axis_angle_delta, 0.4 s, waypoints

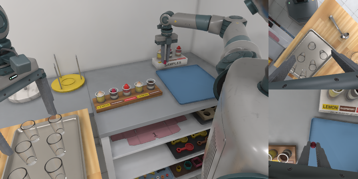R 410 -745 140, 0 -1 -100, -81 -59 0, 20. L 551 112 315, 0 0 -100, 0 100 0, 128. Base. Camera 182 308 637, 33 -76 -56, -93 -37 -4

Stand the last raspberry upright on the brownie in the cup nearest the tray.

right position: 3.5 13.9 -0.8; rotation: 0.99 0.11 0.00 0.7; gripper: 1.9
left position: 0.0 0.0 -0.1; rotation: -0.73 -0.68 0.06 0.1
base: 0.0 0.0 0.0
